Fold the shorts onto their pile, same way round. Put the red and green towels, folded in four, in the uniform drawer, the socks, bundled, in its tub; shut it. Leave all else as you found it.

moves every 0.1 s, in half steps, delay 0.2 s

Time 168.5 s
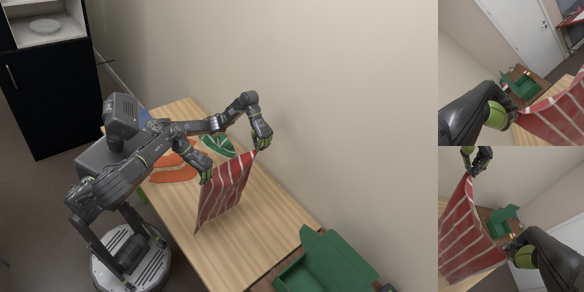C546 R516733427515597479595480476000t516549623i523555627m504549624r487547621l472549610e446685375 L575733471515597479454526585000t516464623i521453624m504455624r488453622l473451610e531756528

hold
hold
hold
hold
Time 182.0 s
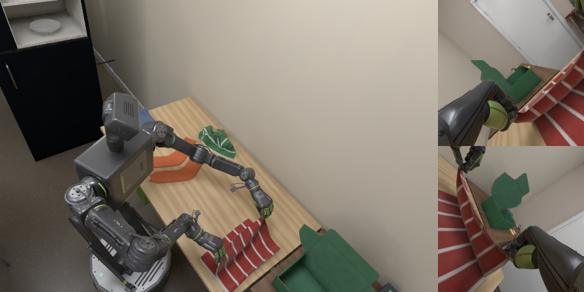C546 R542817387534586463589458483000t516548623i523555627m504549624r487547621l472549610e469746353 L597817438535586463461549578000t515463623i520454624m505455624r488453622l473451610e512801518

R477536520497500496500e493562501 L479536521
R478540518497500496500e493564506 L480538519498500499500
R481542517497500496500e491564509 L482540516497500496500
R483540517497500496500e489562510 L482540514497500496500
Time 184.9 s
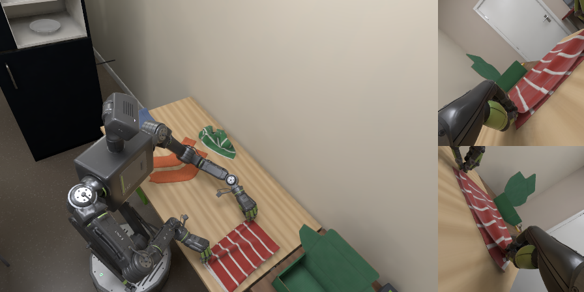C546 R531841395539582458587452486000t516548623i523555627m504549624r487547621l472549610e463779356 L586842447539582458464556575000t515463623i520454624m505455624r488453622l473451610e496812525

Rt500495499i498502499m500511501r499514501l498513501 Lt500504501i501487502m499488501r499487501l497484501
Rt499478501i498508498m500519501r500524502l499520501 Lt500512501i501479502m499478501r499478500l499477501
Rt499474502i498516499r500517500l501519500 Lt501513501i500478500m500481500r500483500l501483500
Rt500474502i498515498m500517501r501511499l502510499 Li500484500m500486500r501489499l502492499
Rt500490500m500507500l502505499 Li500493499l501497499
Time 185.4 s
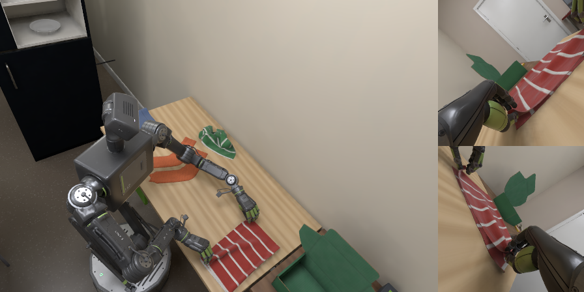C546 R531841395539582458587452486008t515538623i522560626m504561625r487564623l470565611e463779356 L586842447539582458464556575014t515470624i521440626m504440625r486437622l471433611e496812524

Rt500499500i499502500m500502500 Li500499500
Ri500498501
Rt500508499i501500500m500499500r500498500l500498500
Rt501514497i500497499m500498499r500497500
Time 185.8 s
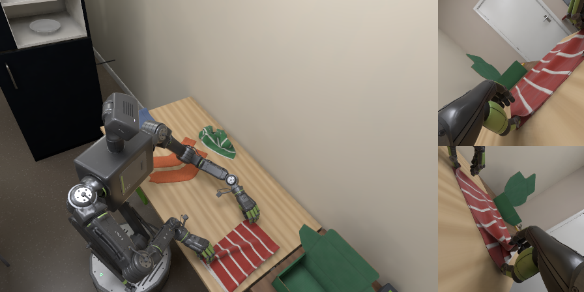C546 R531841395539582458587452486035t515522624i520572625m504571625r487571622l473572610e463779356 L586842447539582458464556575031t515477624i521430625m504430625r488430622l472428610e496812524

Rt501517496i500495498m500497499l500497500 Lt500499500
Rt500495501i500499500m500500501r500501500l500502500
Ri500501501m500501501
hold
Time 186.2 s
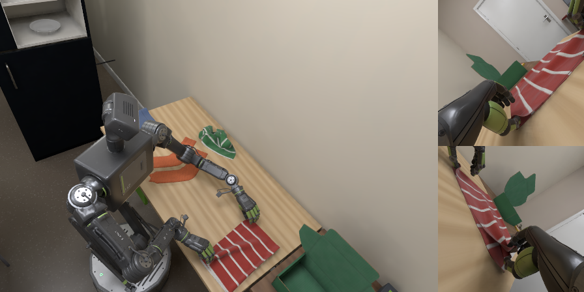C546 R531841395539582458587452486017t516537621i521568624m504568624r487568622l473570610e463779356 L586842447539582458464556575031t515477624i521430625m504430625r488430622l472427610e496812525

Rr500501500
hold
hold
R489488504 L491488505
R481478509 L485476513502500501500
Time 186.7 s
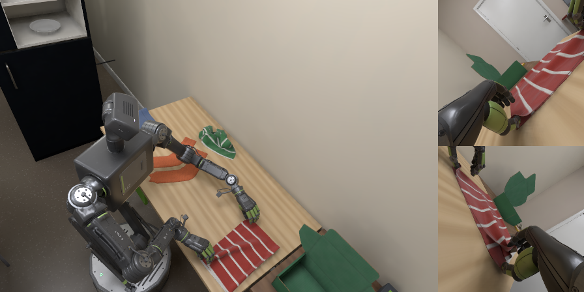C546 R531841395539582458587452486031t515524624i521570625m504570625r487570622l473573610e463779356 L586842447539582458464556575030t515476624i521430625m504430625r488430622l472427610e496812525

R472466513501500503500 L480464524
R467456518503500504500e502480490 L475456530504500502500
R473452520506498505500i500499500e504476491 L472454531504498506500
R481452522508498506500e505476494 L472452531505492509500
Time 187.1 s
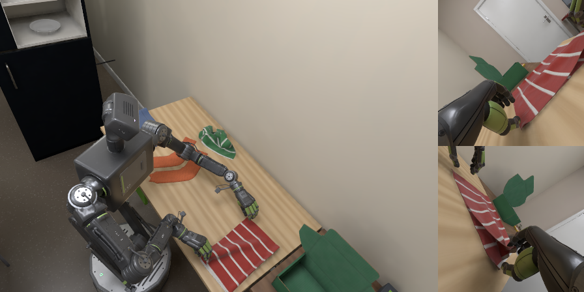C546 R527836397538583459587453486031t515524624i521570625m504570625r487570622l473573610e463778355 L583837451538583459463554575030t515476624i521430625m504430625r488430622l472427610e495811529

R485454522510500507500e506478496 L475450530505488509500
R490452522509500509500 L475452530504486511500
R493452523509498509500 L477452531503484512500
R495452524512498508500 L476450533504484511500
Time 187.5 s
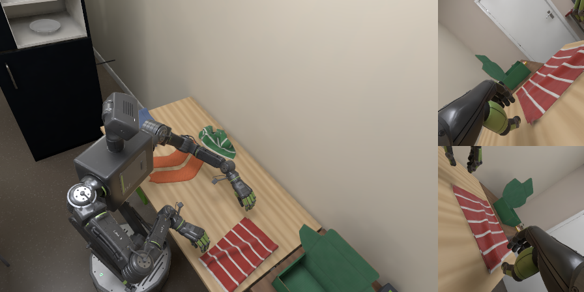C546 R523826403534587465589458484031t515524624i521570625m504570625r487570622l473573610e464773353 L577827458536586464455549574030t515476624i521430625m504430625r488430622l472427610e492806539

R500452524512500508500 L478450534504484511500
R503452526512500508500e515476509 L478452532506484511500
R509452528512500508500 L478452532506484511500
R513452528512498508500 L478450532504484511500
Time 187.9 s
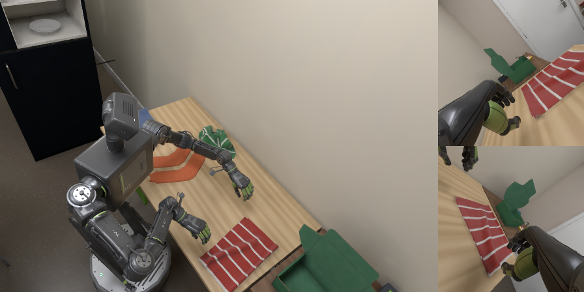C546 R523816409529592472592466481031t515524624i521570625m504570625r487570622l473573610e465769353 L572816466532590471442543569030t515476624i521430625m504430625r488430622l472427610e489804544

R520452527510498507500 L478450532504484511500
R523456526510500507500 L478454532506486511500
R520464523508500506500 L484462525504488511500
R515474516506500505500 L490472517501492507500
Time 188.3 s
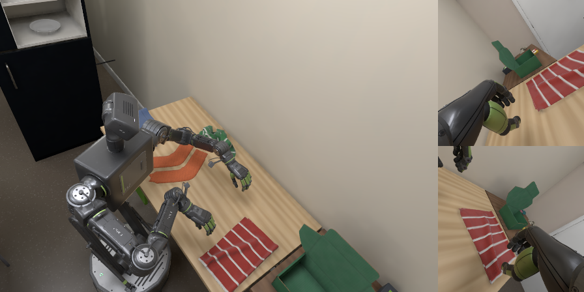C546 R526806415523595480594473480031t515524624i521570625m504570625r487570622l473573610e469764355 L568806474528593478430535562030t515476624i521430625m504430625r488430622l472427610e489801548

R507486508 L494484508501496503500
hold
R496496498 L496496498
hold
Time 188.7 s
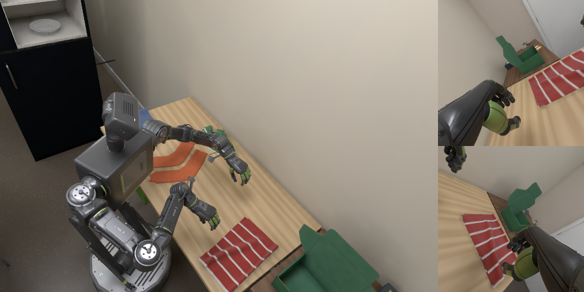C546 R529802419520597484595477479031t515524624i521570625m504570625r487570622l473573610e471762358 L566802477525595480425531559030t515476624i521430625m504430625r488430622l472427610e491798550

hold
B501499506
B502498516
B504497527
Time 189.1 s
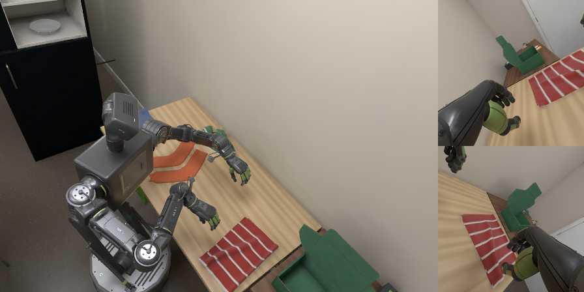C546 R529802419520597484595477479031t515524624i521570625m504570625r487570622l473573610e471762358 L566802477525595481426531559030t515476624i521430625m504430625r488430622l472427610e491798550

B506495538
B508493548
B509493556
B510492563
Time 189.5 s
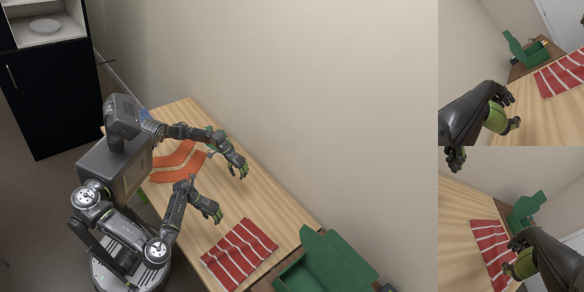C546 R533802427522597486597477488031t515524624i521570625m504570625r487570622l473573610e479762360 L565802489526595483420531551030t515476624i521430625m504430625r488430622l472427610e484798553

B511491569
B511491573
B512491576
B512490577
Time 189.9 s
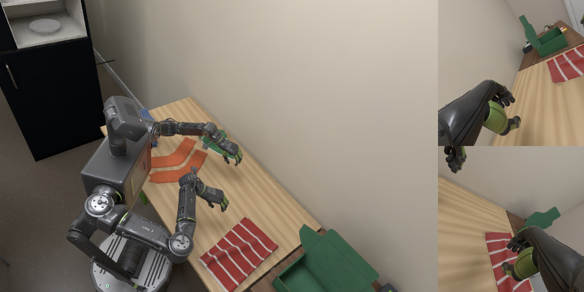C546 R539802444524597490597477507031t515524624i521570625m504570625r487570622l473573610e499762368 L558802511529595489412531535030t515476624i521430625m504430625r488430622l472427610e467798558

B512490577
B512491574
B511491570
B510492564
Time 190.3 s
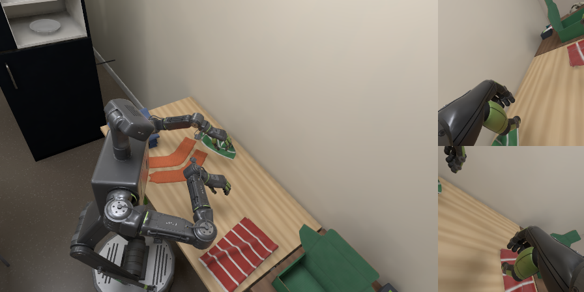C546 R542802465526597496593477530031t515524624i521570625m504570625r487570622l473573610e520762382 L544802535531595496406531513030t515476624i521430625m504430625r488430622l472427610e444798559

B509493557
B508494549
B506495540
B504496529
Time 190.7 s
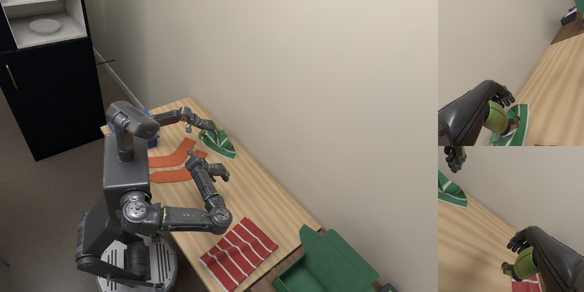C546 R540802482526597501585477547031t515524624i521570625m504570625r487570622l473573610e535762397 L529802551531595502405531495030t515476624i521430625m504430625r488430622l472427610e425798556

B503497518
hold
hold
hold
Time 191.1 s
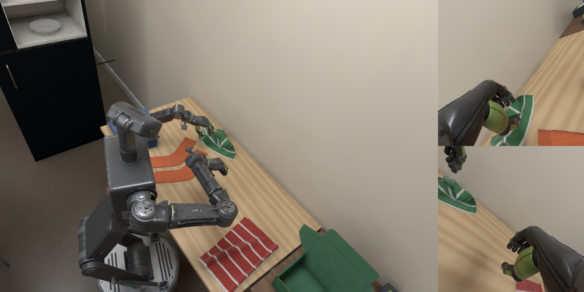C546 R538802489526597503581477554031t515524624i521570625m504570625r487570622l473573610e541762406 L522802557531595504406532487030t515476624i521430625m504430625r488430622l472427610e417798553

hold
L508500497499494502500t500504500i500496500m500496500r500496500l501496500
L520502496498486504500
L531506495497480505500i500496500m500496500r500496500
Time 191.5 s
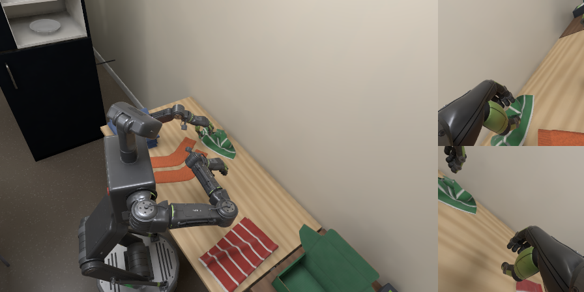C546 R538802489526597503581477553031t515524624i521570625m504570625r487570622l473573610e541762406 L522802557531595504406531487030t515476624i521430625m504430625r488430622l472427610e417798553

L540508495496474505500
L542510495496472505500
L541512497497470505500
L539512496497470505500
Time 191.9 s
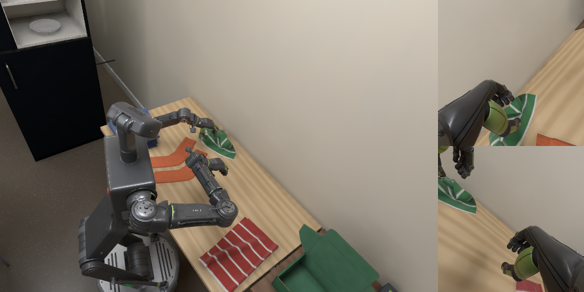C546 R538802489526597503581477553031t515524624i521570625m504570625r487570622l473573610e541762406 L530804557526596506408527470038t515480624i521426625m504426625r488425622l473424610e426800553

L539514496495472506500
L538516498495472506500
L538516500497472505500
L538518500497472505500
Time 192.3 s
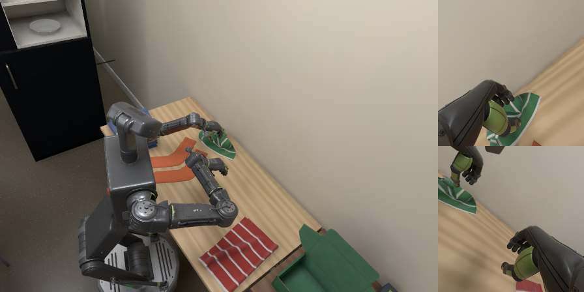C546 R538802489526597503581477553031t515524624i521570625m504570625r487570622l473573610e541762406 L538808557520598508416521450039t515480624i521426625m504426625r488425622l473424610e441804549

L537518502496472505500
L537518502496470505500
L536520504495470506500
L533522505495472506500
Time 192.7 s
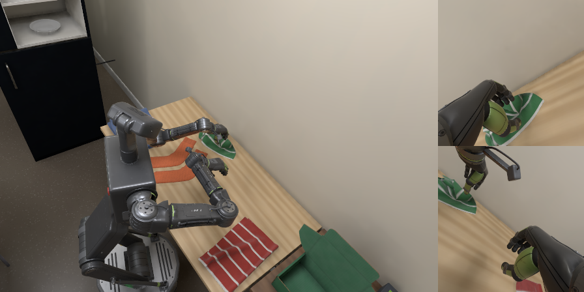C546 R538802489526597503581477553031t515524624i521570625m504570625r487570622l473573610e541762406 L547812558514599508428516432039t515480624i521426625m504426625r488425622l473424610e454805543

L533524505496472505500
L532526506496472505500
L532526506496472505500
L532528506496472505500
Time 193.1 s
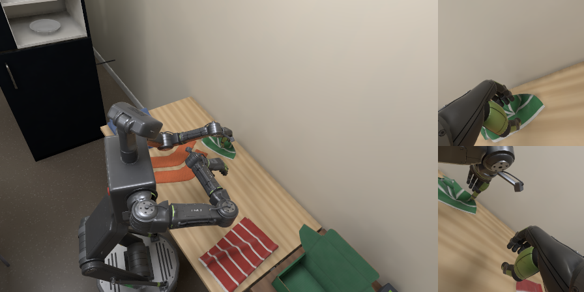C546 R538802489526597503581477553031t515524624i521570625m504570625r487570622l473573610e541762406 L555818559507600506445509417039t515480624i521426625m504426625r488425622l473424610e466804537

L532532508494472504500
L529534509494472504500
L529532509496472503500
L523526507496476503500
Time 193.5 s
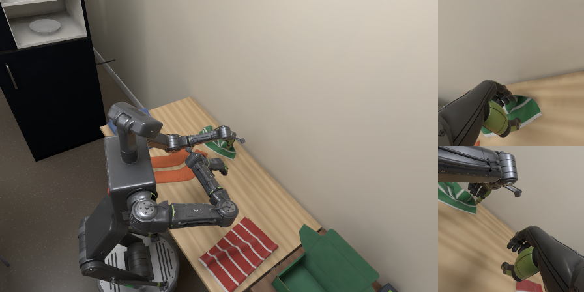C546 R538802489526597503581477553031t515524624i521570625m504570625r487570622l473573610e541762406 L562826561502600502464503407039t515480624i521426625m504426625r488425622l473424610e476801531

L514518502496484503500
L506508501
L501500498501498498500
L496496498
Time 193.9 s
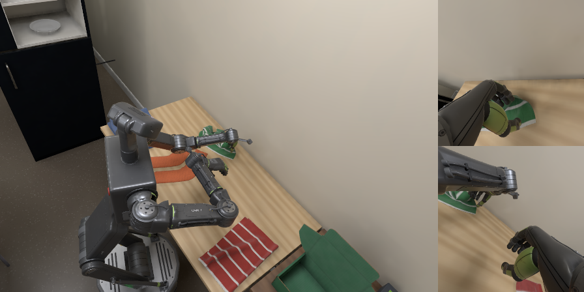C546 R538802489526597503581477553031t515524624i521570625m504570625r487570622l473573610e541762406 L566832563500600500478500402039t515480624i521426625m504426625r488425622l473424610e485795527

hold
L496498498i500501500r500503500l500503500
L498506495t500492499i500505499m500502500
L498514490500498500500t500497500i500503500m500503500
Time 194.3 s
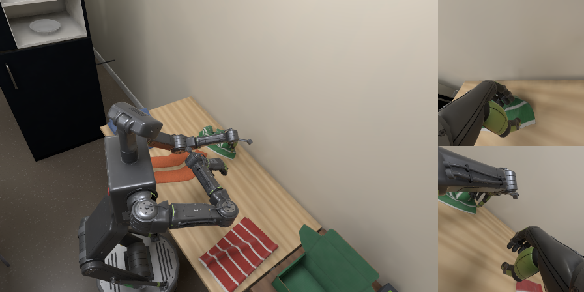C546 R538802489526597503581477553031t515524624i521570625m504570625r487570622l473573610e541762406 L566832563501600500479500402039t515480624i521426625m504426625r488425622l473424610e485795526

L497524488501496503500t500489498i500505499m500503499
L499532488501494503500t500502500i500499500m501500500
L499536493t500492499i500504500m500502500
L498536499t500505502i500498501m500500501
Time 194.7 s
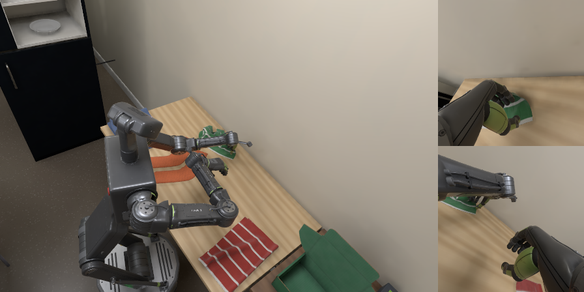C546 R538802489526597503581477553031t515524624i521570625m504570625r487570622l473573610e541762406 L566836561499600500481500402028t515473623i521431625m504429625r488428622l473426610e485796525

L498530504t500504501
L500518504i500498500
L499506502
hold
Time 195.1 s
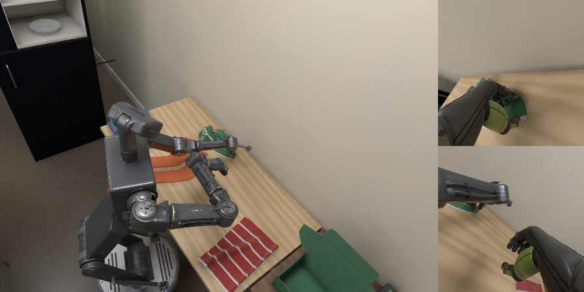C546 R538802489526597503581477553031t515524624i521570625m504570625r487570622l473573610e541762406 L566844562499600500482500402031t515476624i521429626m504429625r488428622l473426610e486797523

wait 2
L496498498
L498500499
L498504499
L499504497
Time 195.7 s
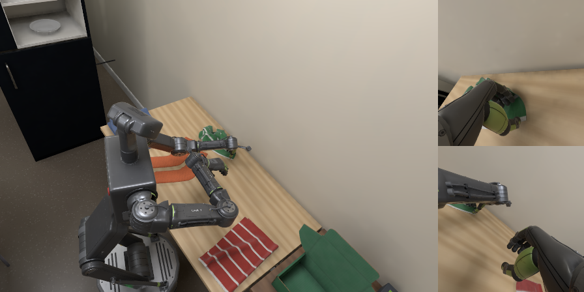C546 R538802489526597503581477553031t515524624i521570625m504570625r487570622l473573610e541762406 L566845562499600500482500402033t515477624i521429625m504429626r488428622l473426610e486797523

L497504496
L497504496
L497504496
L497506496
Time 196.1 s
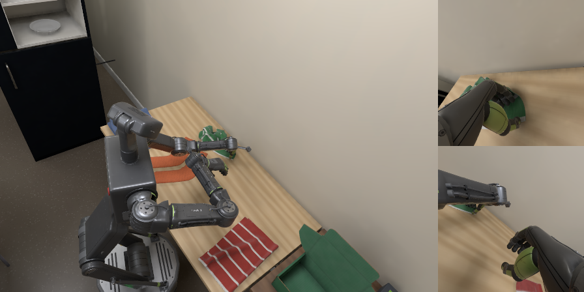C546 R538802489526597503581477553031t515524624i521570625m504570625r487570622l473573610e541762406 L566846562499600500482500402033t515477624i521429625m504429626r488428622l473426610e486797523

hold
hold
Lm500501500
hold
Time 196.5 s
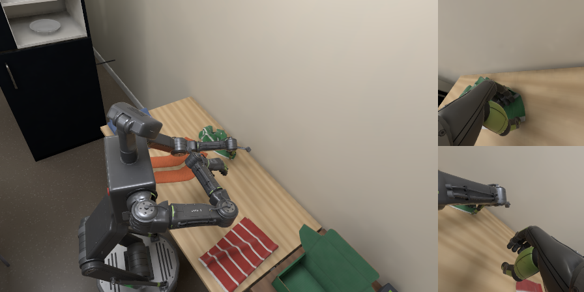C546 R538802489526597503581477553031t515524624i521570625m504570625r487570622l473573610e541762406 L566847562500600501482500402033t515477624i521429625m504429625r488428622l473426610e486797523

hold
L497506496t500496500i500504500m500505500r500505500l500503500
hold
Li500504500m500505500r500505500l500504500
Lt500496500i500504500m500505500r500505500l500504500
Li500504500m500505500r500505500l500505500
Lt501496500i500504500m500505500r500505500l500505500
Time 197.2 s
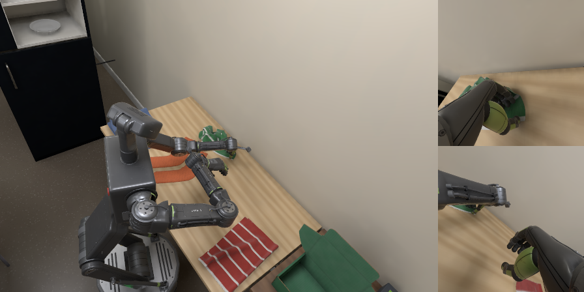C546 R538802489526597503581477553031t515524624i521570625m504570625r487570622l473573610e541762406 L567847562500600500482500402026t515475624i521433625m504434625r488433622l473429610e486797523

Lt501496500i500505500m500505500r500505500l500506500
Lt501496500i500505500m500505500r500505500l500506500
L496508498t500495500i500505500m500505500r500505500l500506500
Lt500495500i500505500m500505500r500505500l500506499
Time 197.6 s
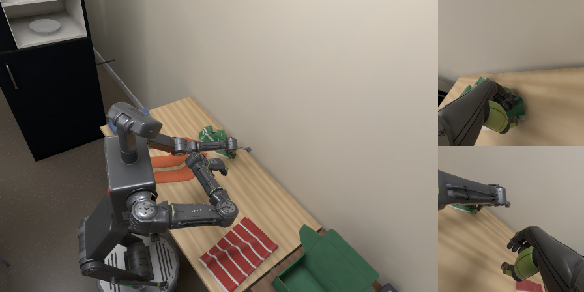C546 R538802489526597503581477553031t515524624i521570625m504570625r487570622l473573610e541762406 L567847562500600500482500402018t515472624i521437625m504439625r488439622l473436610e486797523

Lt500495500i500505500m500505500r500505500l500506499
L495506497t501495500i500505500m500505500r500505500l500506500
Lt501495500i500505500m500505500r500505500
Lt501494500i500505500m500505500r500505500l500505500
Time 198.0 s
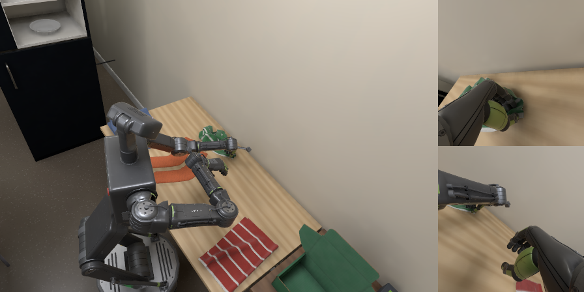C546 R538802489526597503581477553031t515524624i521570625m504570625r487570622l473573610e541762406 L567847562500600501482500402008t514467624i521443625m504445625r487445622l472443609e486796523

L495508496t500494500i500505500m500505500r500505500l500505500
Lt500493500i500506499
L495508496t501488497i500506498m500504499
Lt503472489i499515494m501509496
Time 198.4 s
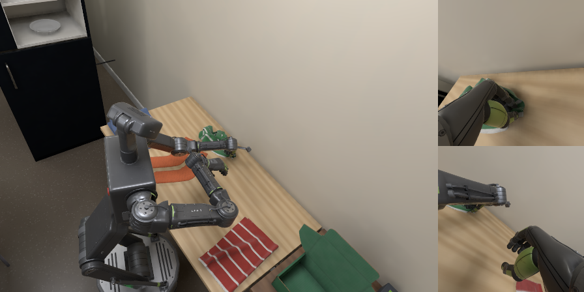C546 R538802489526597503581477553031t515524624i521570625m504570625r487570622l473573610e541762406 L567846562500600501482501402001t515465625i521448626m504450626r487451622l472449609e486796523

Lt505459479i498522489m502513493
Lt506457476i496524488m502514492
L495506497m502513493
Lt506458477
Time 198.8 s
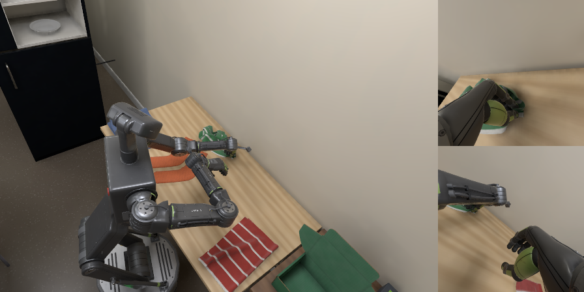C546 R538802489526597503581477553031t515524624i521570625m504570625r487570622l473573610e541762406 L567846562500600501482501402000t515463625i523450626m503451626r487453622l472451609e486796523

L495506497
hold
hold
L496508498
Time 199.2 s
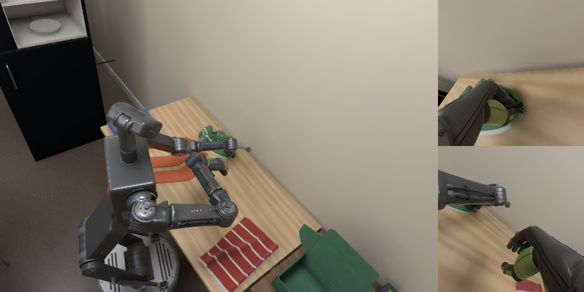C546 R538802489526597503581477553031t515524624i521570625m504570625r487570622l473573610e541762406 L567847562500600500482500402000t516460625i522450626m504453625r487453622l472451609e486797523

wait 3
L495506497
hold
hold
L495508497
hold
hold
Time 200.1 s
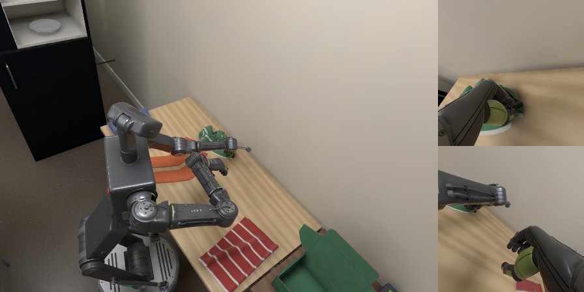C546 R538802489526597503581477553031t515524624i521570625m504570625r487570622l473573610e541762406 L567847562500600500482500402000t516460625i522450626m504453625r487453622l472451609e486797523

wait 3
L496492498500500500500
L493486497
L491472496
L488460497500502500500
L486454496501508498500
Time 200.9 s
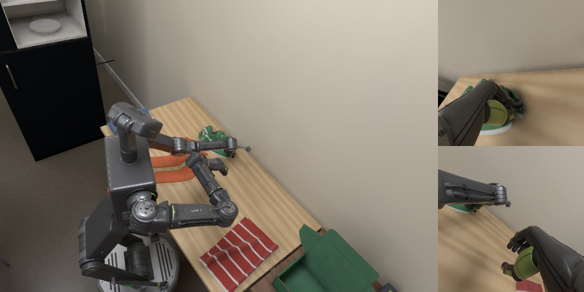C546 R538802489526597503581477553031t515524624i521570625m504570625r487570622l473573610e541762406 L566845562500600500482500402000t516460625i522450626m504452625r487453622l472451609e485797523

L485454495504512495500
L484456497505514494500
L483458499505514494500
L481458498505514494500
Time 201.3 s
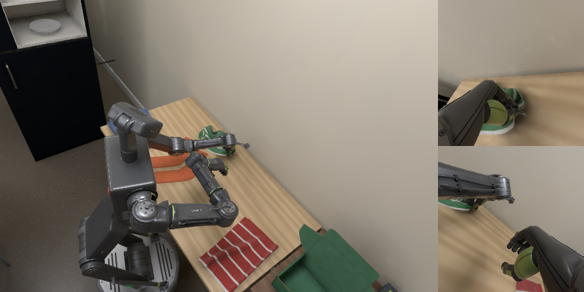C546 R538802489526597503581477553031t515524624i521570625m504570625r487570622l473573610e541762406 L564837562502600502477502403000t516460625i522450626m504453625r487453622l472451609e481800526

L478460499506514496500
L480468500504512497500
L486476498504508497500
L492488498
